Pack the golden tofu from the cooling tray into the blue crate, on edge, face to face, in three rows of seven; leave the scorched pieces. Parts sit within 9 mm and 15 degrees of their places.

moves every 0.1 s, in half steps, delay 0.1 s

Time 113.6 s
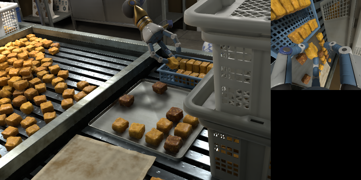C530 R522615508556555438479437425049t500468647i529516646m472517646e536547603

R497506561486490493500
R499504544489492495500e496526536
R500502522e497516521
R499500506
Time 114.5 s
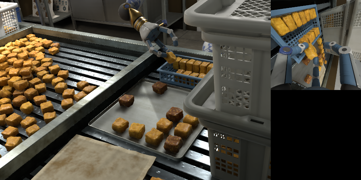C530 R522615518562548437481431430049t500468647i529516646m472517646e535552611

R500502500
hold
hold
hold
R505500498508506511500t500502499i498499499m503498499
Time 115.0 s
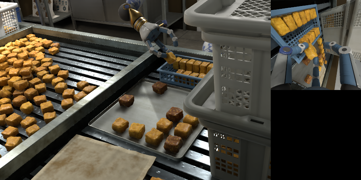C530 R522616518562548437481431430049t500468647i529516646m472517646e535552611

R512504494516510523500t500503499i497499499
R514506493521512530500i497498499m503497499
R512508494523514531500t500503499i498499500
R512510493522516533500
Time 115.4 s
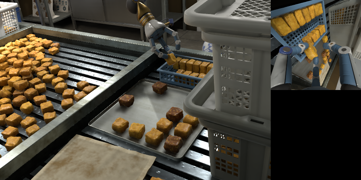C530 R524618517544568441488439421046t500469646i526515646m473516646e546538608

R512514493522516533500
R512522493523514531500m503497500
R513530491521512530500
R514536489520512527500
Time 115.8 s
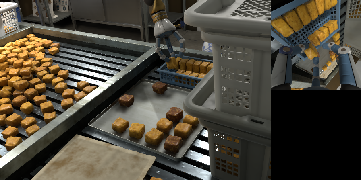C530 R526623516519585450492451413045t500469646i525515646m473516647e559526598

R514538489517510524500
R511532490512506517500
R511522490506504510500
R505512494
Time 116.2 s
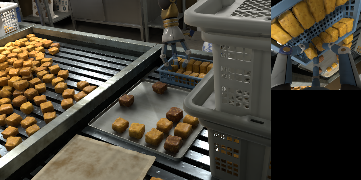C530 R528631513505591458493458409045t500469646i525515646m473516647e564522589

hold
hold
hold
R501496498498500504500t500502500m501498499
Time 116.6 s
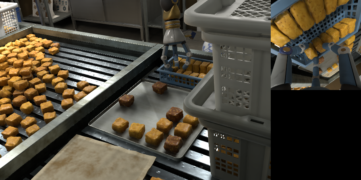C530 R529631513505591458493459409045t500469646i525515646m474516647e564522589

R501496498496500505500t500501500m500499500
R501494494493498505500t500499500m499500500
R497494488491498505500t500498500i501501500m499501500
R497498488t500498500i502501500m498501500
